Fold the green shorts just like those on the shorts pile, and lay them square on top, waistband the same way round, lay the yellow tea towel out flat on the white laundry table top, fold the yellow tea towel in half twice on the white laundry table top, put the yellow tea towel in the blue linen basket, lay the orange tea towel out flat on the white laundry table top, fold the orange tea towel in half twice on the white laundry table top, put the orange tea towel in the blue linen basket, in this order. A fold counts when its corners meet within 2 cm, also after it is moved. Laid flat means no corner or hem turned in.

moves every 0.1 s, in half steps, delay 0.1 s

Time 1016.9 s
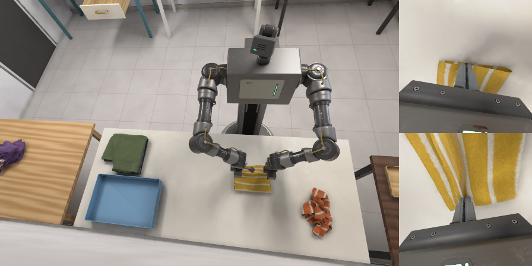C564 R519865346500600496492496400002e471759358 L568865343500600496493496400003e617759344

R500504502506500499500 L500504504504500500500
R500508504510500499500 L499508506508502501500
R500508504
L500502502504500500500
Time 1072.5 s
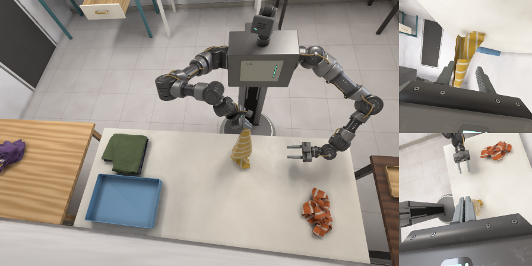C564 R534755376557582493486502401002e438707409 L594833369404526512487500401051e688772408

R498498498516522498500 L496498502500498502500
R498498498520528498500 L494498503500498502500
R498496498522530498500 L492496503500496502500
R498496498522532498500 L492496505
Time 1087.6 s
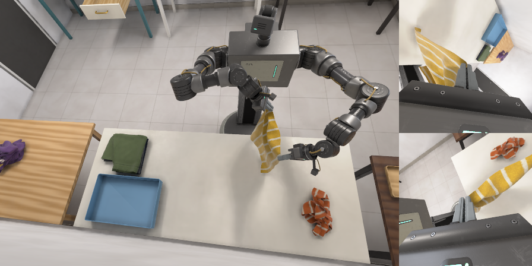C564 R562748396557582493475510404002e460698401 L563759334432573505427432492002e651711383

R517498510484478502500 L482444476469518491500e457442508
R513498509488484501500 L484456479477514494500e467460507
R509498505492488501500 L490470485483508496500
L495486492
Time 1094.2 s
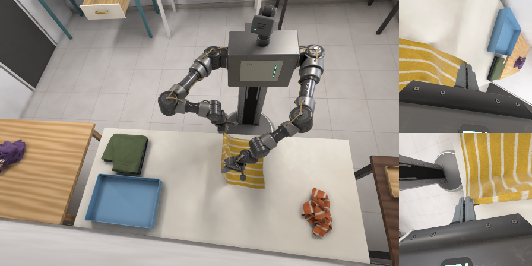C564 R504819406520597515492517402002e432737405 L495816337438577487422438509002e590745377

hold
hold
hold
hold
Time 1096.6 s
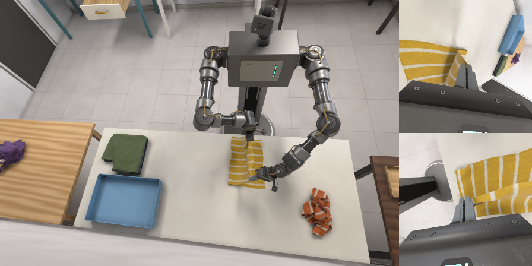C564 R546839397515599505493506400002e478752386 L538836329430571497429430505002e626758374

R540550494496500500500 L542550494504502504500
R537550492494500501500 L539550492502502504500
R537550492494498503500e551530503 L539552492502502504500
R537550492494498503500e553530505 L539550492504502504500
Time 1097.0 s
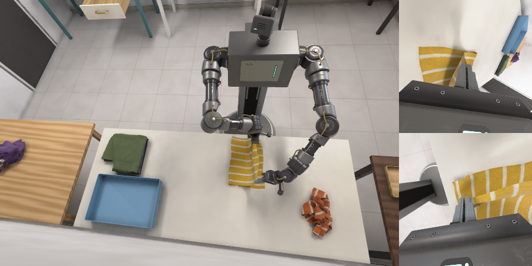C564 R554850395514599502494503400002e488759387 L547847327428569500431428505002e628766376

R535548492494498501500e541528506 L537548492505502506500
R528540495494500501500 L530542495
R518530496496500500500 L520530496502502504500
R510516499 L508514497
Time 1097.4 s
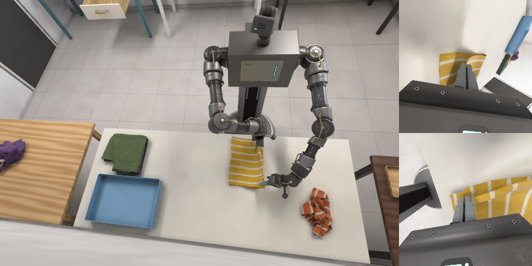C564 R560858394513599499495500400002e496764388 L553856326426567503433426503002e625774378

L502506500
hold
hold
hold
hold
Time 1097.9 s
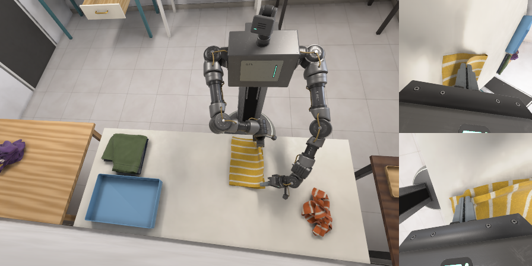C564 R560859394514599499495500400002e496765388 L554857326426567503433425503002e624774378

R502504498 L502504500
R504510498500498502500 L506510499
R508516497498498504500 L510518499500498500500
R512520497498498504500 L514522499
R514522497498498504500 L516524498
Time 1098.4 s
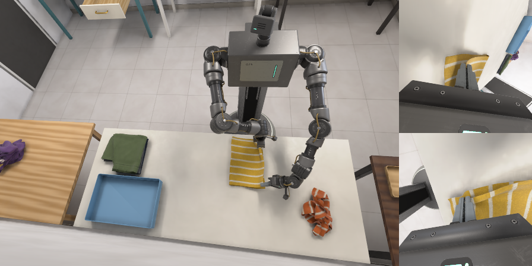C564 R561862393512599499496499400002e499767389 L555859325426567503433426503002e624777379

R512522499500498504500 L516524496
R510520499500498504500 L510520497500498498500
R506514497 L506516499
R502506500
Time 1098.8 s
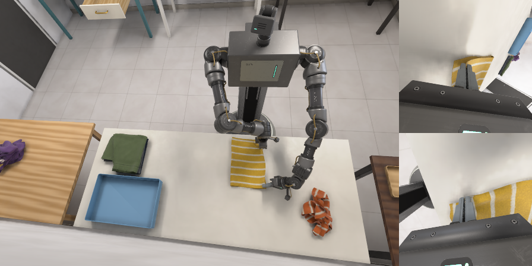C564 R564866392509600499497499400002e504769390 L558864325426567502433426502002e621780381

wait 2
L500500500
hold
R500502500
hold
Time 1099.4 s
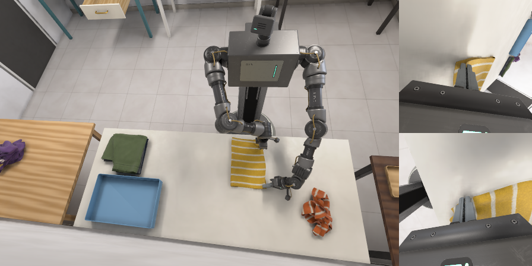C564 R564866392509600499497499400002e504769390 L558864325426567502433426502002e621781381

hold
R500502500500500500511
R501502506
R501502510500500500518
R501500512
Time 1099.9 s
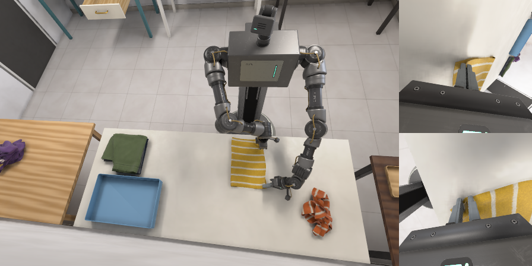C564 R564867393509600499497499400020e504769390 L558865325426567502433426502002e621781381

R501500510500500500507
R501500510
R501502508500500500507
R501502508
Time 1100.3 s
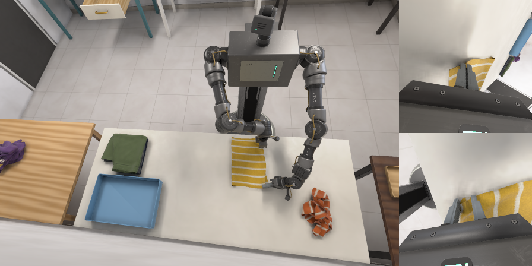C564 R564867395509600499497499400034e504770390 L558864325426567502433426502002e621781381

R499502508
hold
R500502504
R500502502
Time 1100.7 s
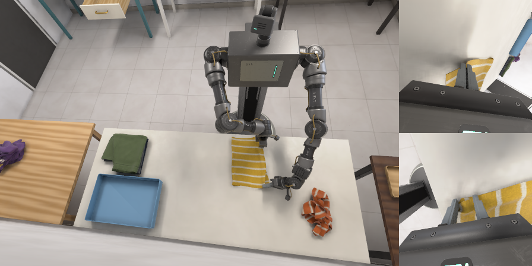C564 R564867396509600499497499400034e504770391 L558864325426567502433426502002e621781381

hold
L500500500500500500510
L502498500
hold
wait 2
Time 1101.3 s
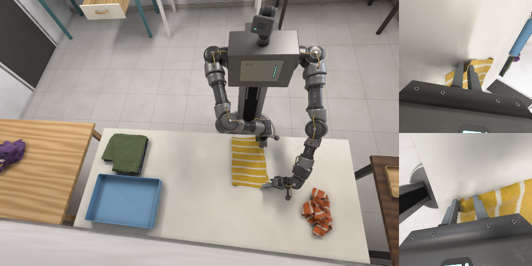C564 R564867396509600499497499400034e504770391 L558864325426567502433426502012e622780381

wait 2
R500490500 L514492499500500502504
R500474500500502500505 L528484499502500502512
R498456498500506496500 L542474500506496497500
R492448499501512492510 L549468503511492493516
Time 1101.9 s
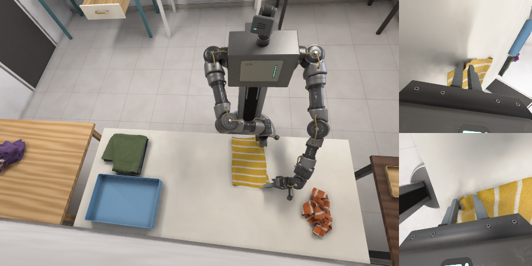C564 R564863396509600499496499400035e503767389 L562862325426567503433426501023e627777380

R475446494503520488500 L551466509519488488500
R461452490502524484504 L546470518521486486506
R448458485502522484500 L541474524521486486500
R446468485503520486500 L535478527519488488500
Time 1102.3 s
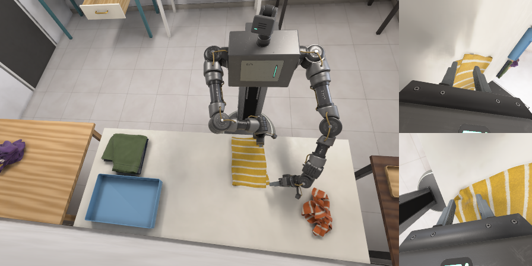C564 R558852395519598498482501402048e487763388 L573856327431573504428433486038e639768378

R455478488501516490500 L524484522515492490500
R467486491501512492500 L516490517511494493500
R481494496 L507496509
R492498499500502498503 L502498502502498500503
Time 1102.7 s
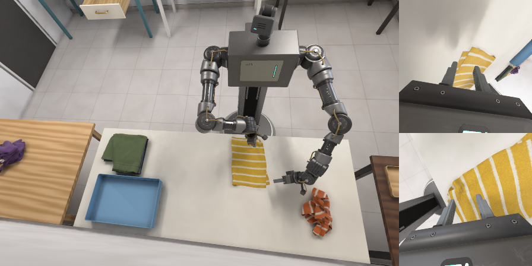C564 R550848393525597497471504404048e474762389 L577853331436576508425439475038e643764378

R500500500500500500500
hold
hold
hold
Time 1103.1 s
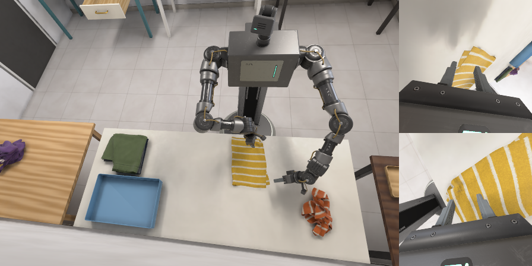C564 R549848392525597497471504404051e474762389 L578853331436576508425439474041e644764378

hold
R494498503500502498500 L504500518506496499500
R486496503502504498500 L512500535510488499503
R477494506502506496500 L519500554516480498500e562494518
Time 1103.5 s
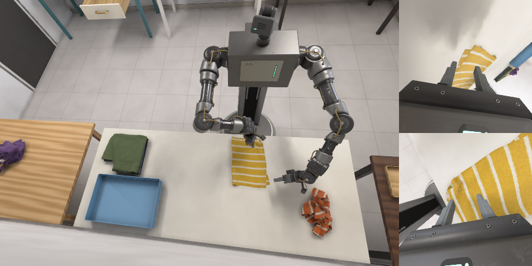C564 R548848393526596497470505405051e472762389 L578853334436576508426441469041e648764379

R473494509502508496500 L521498568522476500505
R469494511503510494500 L521498574524474500500
R469494509503510494500 L519498572524474500500
R469494507503510494500 L519500572524474498500
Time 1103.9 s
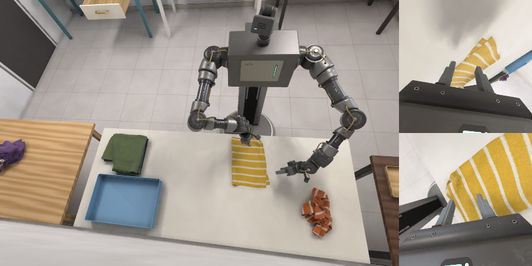C564 R542846395530595497464508407051e462762392 L583853349435575508433448447046e662765386

R471494509503510494500 L515500571524474498504
R469496511504510496500 L513500569524474500500
R471496509502510496500 L511500565524474500504
R471496509501510494500 L510502563524472500500
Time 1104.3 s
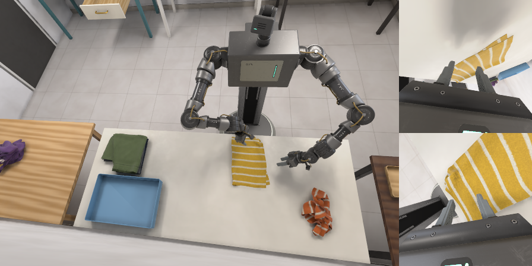C564 R535845396533594496458511410051e453763395 L586853363434575508445460427054e673767393

R473494507503508494500 L506502562522472502503e540510534
R473494507504508496500 L504504562522470502500e538510534
R475494507502508496500 L504504558520472502504
R475496509502508496500 L502506556520472502500
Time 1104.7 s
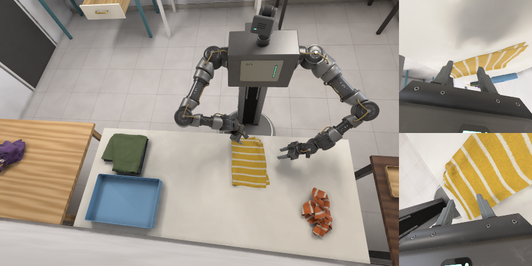C564 R530844398537593496453515413051e445763400 L587853376432573506463473411061e681770400

R475496509504508496500 L500508556520472502504
R475496509504508496500 L498512557522472502500
R475496507504508496500 L495512555522472502503
R475496507504508496500 L493512553522470502500
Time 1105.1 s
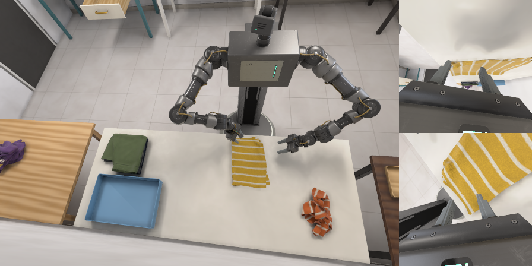C564 R524843400539592495448518416051e438764404 L587856388431572503483487402068e685774407

R477496508503508494500 L493512549520470502500
R481498508502506496500 L494512539516476502500
R484498504502504498500 L493508529512484501500
L495504515506492501500
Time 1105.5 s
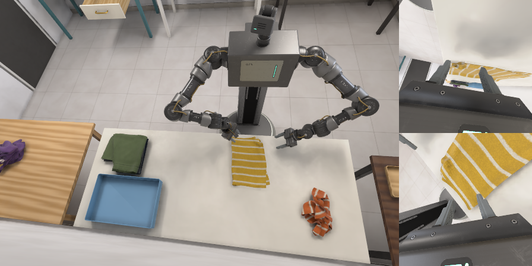C564 R520843401542591495445521419051e432764409 L585858396430571499501499400068e688778412

L499502506502498500503
L502502500500500500500
hold
L500500500
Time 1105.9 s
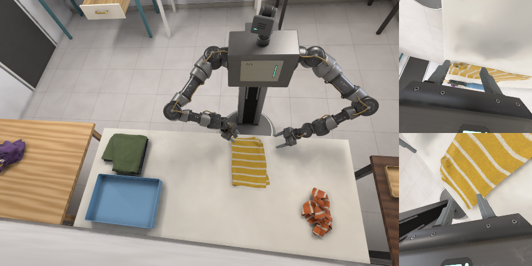C564 R520843401542591495445521419051e431764409 L585858397430571499502500400071e688779412

hold
hold
R516504500498496502495e518494482 L498496482500502498494
R532506499496492504500e541498468 L496492460500504496500
R552510497495486507494 L492490437501506492494e469476451
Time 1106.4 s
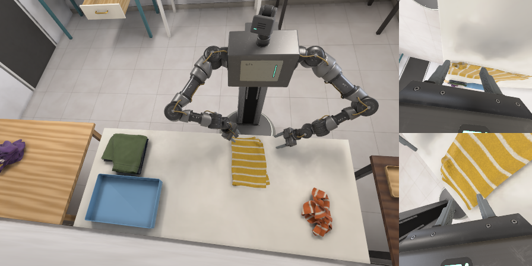C564 R523843401541591495447519417049e435763406 L585857393430572500500500400065e686778410

R566516493495482509494 L490490419501506490494
R570518495493480511494 L489490411501508490500
R570518497493480513494 L489492409501508488494
R566518495493480513494 L489496413501508488500
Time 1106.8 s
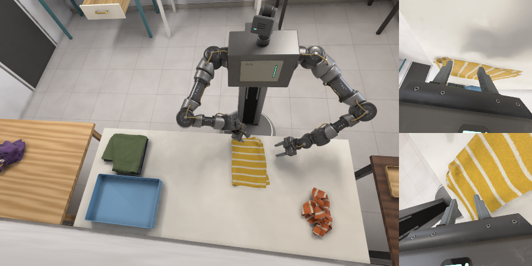C564 R537847400535594496458512410037e454765396 L583856375436577504495501400053e677773398

R564520496493478511494 L487496411501508488494
R560520496493480509494 L485498409501506490500
R554520497495482509494 L479500412501502490494e427480451
R552518497495482509494 L471506414501498490500e419484454
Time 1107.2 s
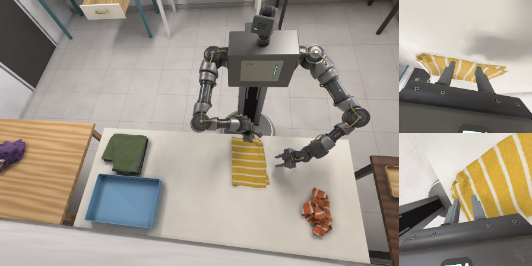C564 R550851399528596497471506404025e473767390 L579855357442581507491503400041e662769387

R550516497497484508494 L466508417499496492494
R548518497497484508494 L460510418499496492500
R544520498497484508494 L458516422501498492494
R538534496497482510495 L457526432501496492500
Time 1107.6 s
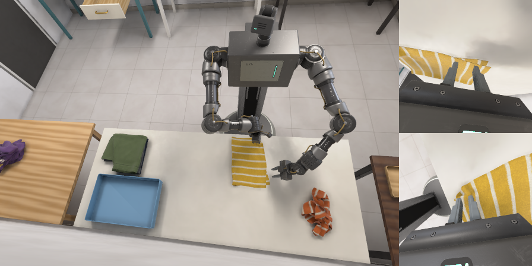C564 R560855398522597498482502402013e488768389 L571858339447584507493504400029e642768379

R530546497495482511496 L460534444499496490494
R516550500497488506497 L475536468
R506544501498496502497 L489532489500498496494
R500526500 L500522500
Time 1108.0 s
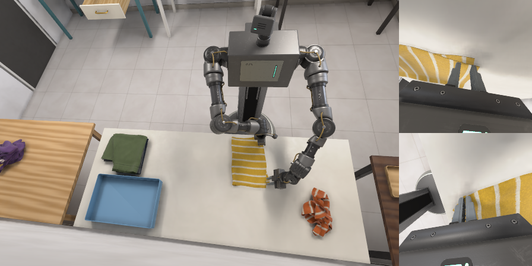C564 R564865398517598498491499400000e497773391 L566865332450587507495505400017e624772378

R500508500500500500500 L500508500498500500494
hold
L502500500500500500497
L500500500
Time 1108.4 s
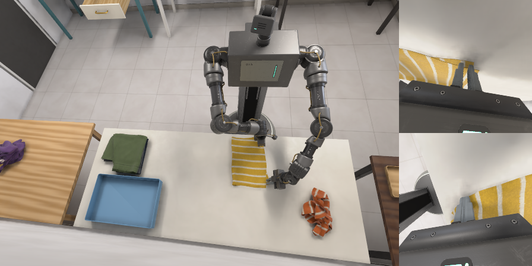C564 R565866398517598498491499400000e497773391 L566866332450587506495504400006e624773378

L500500500500500500497
hold
L500502502
L500504502
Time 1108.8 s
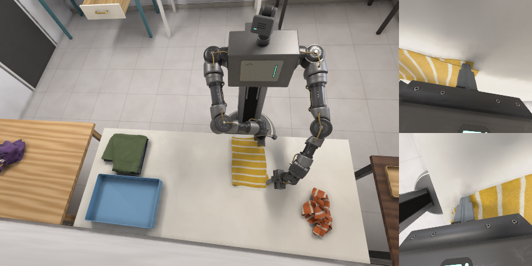C564 R564866398517598498491499400000e497773391 L566866332450587506495504400000e623773378

L500504500
L500506500
hold
hold
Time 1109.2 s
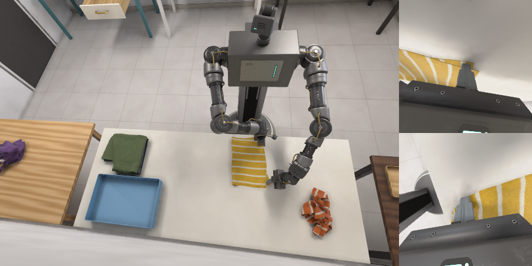C564 R564866398517598498491499400000e497773391 L566866332450586506495504400000e623773378

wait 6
R500502500
hold
R500502498
R500502498
R500504500
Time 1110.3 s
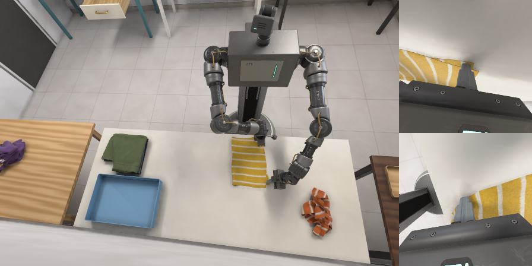C564 R564866398517598498491499400000e497773391 L566866332450586506495504400000e623773378

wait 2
R502502500
R506502503
R511502505
R511502507
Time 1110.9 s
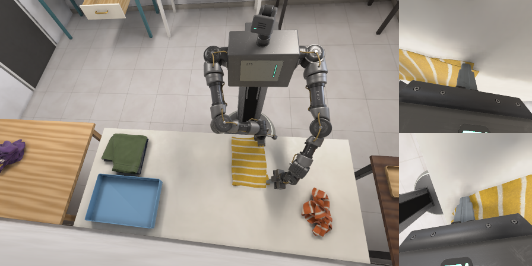C564 R565866398517598498491499400000e498774391 L566866332450586506495504400000e623773378

R511502507
R511502509
R511502509
R507502511
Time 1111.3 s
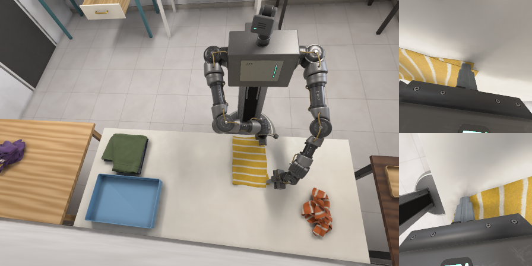C564 R567866399517598498491499400000e500774391 L566866332450586506495504400000e623773378

R503502512
R503502514
R503502512
R503502512
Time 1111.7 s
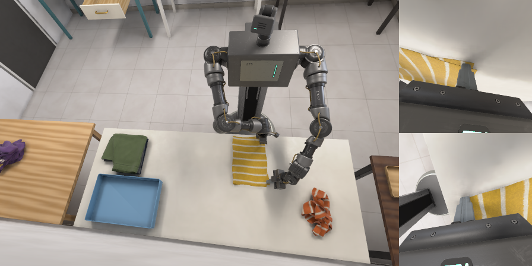C564 R568867402517598498491499400000e501775392 L565866332450586506495504400000e623773378

R503502510
hold
hold
hold
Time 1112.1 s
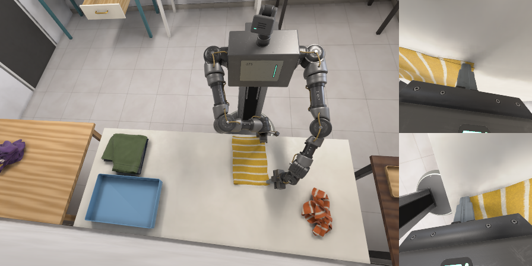C564 R569867403517598498491499400000e501775392 L566866332450586506495504400000e623773378

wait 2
R502502504
R505502510
R505502512
hold
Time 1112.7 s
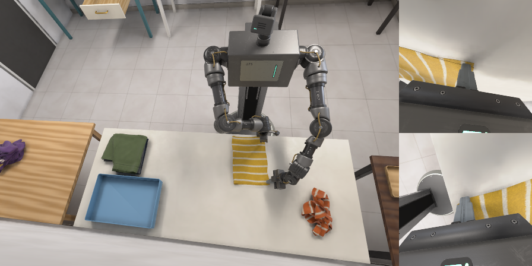C564 R569867405517598498491499400000e502776392 L566866332450586506495504400000e623773378

hold
hold
R500482498 L502488500
R496462498500502500511 L508472503500498500517
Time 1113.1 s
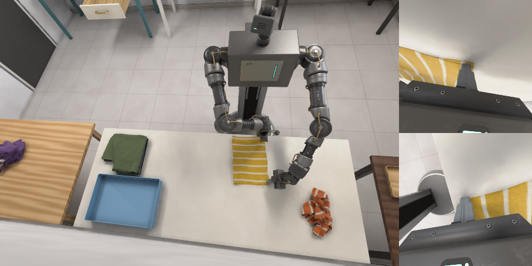C564 R569866405517598498491499400000e502775392 L566866332450587506495504400000e624773378

R482444498502510496500 L526458516498502504500
R466440497503518490517 L544456534497506508528
R447450497505520489500 L554460553497508510500
R435462494505520489506 L555470567497508510521
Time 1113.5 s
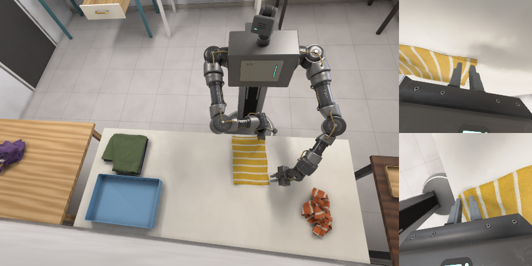C564 R563854404522597497481502402017e491769389 L574857338447584506492502400028e643768379

R429474495505518489500 L552480575497506510500
R427478495503518492507 L546486580497506510513
R429480495503518492500 L539490585499506510500
R429480495505520489506 L531492589499506510514e579500546
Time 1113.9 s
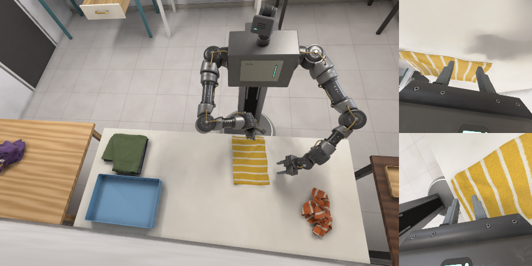C564 R548849403528596496468506405030e470767391 L584854354441581506488499401052e665769389

R433482497507520489500 L521498592499502508500e569502545
R438482500507518489506 L511500591501496508515
R442484500505518489500 L509504592501492506500
R444486500505520489505 L511508593501492506514
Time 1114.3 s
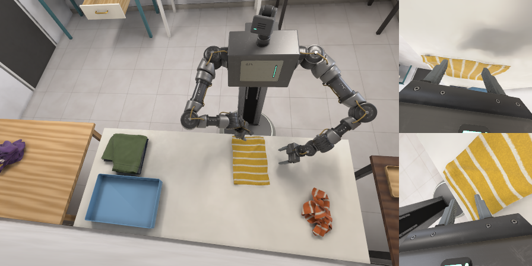C564 R534845403536593496456513411042e450766398 L587854374437578505490498401081e679771399

R448488499507518491500 L511510593501492506500
R454490501507516491503 L509512590501492506506
R464494502505514493500 L507514572500494504500
R474498501503510494500 L507512554502496504500
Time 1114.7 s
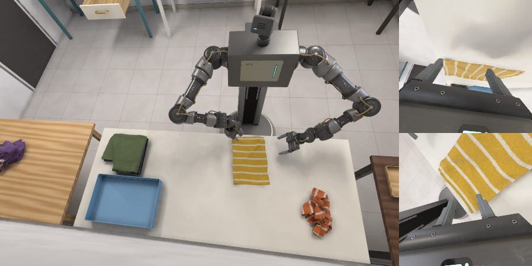C564 R525843403540591495447519417050e439766404 L589856390434575501495497400100e686774407

R486500499 L505506528
R496500498500502500500
L500502500
R500500500
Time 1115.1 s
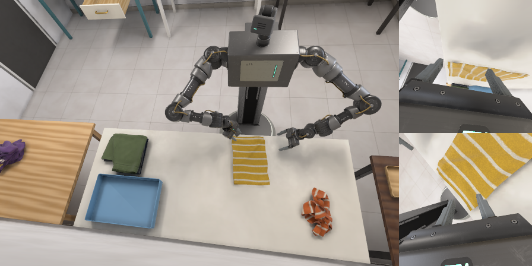C564 R523843403542591495445521419050e434766408 L590857395433575501496498400100e689776412

hold
hold
hold
hold
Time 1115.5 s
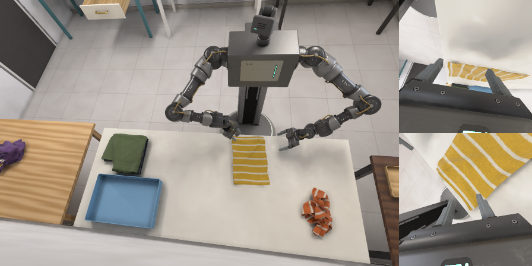C564 R523843403542591495445521419050e433766408 L590857395433575501496498400100e689776412

hold
R504502500502506502503 L500500504494506501497
R508504499504512504510 L501500510488512501494e502494500
R514508497507518505500 L502500518482520502500
R517510492509524509509e541494468 L502500520478526504494
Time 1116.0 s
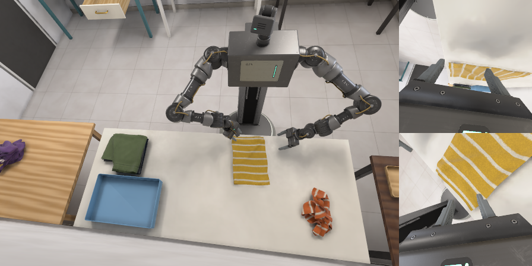C564 R524843403540591494440522423060e437766406 L590857396433574501490492401094e689775412

R519510492511528509500e549490465 L504502522476528504500
R520510494511528509507e549494469 L504502522476528504494
R518512496511528509500 L504502522476528502500
R516512494511528509507 L502500520474528503494
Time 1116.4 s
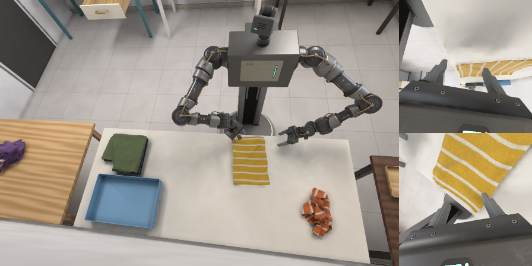C564 R528846401533594495425523439074e447765399 L591857401431573502471475408082e691775414

R516512494509526509500 L502500518474528503500
R516512494509526511507 L502502520476530504494
R514512495511528511500 L502502520476530504500
R514514495511528509504 L504502518476528504494
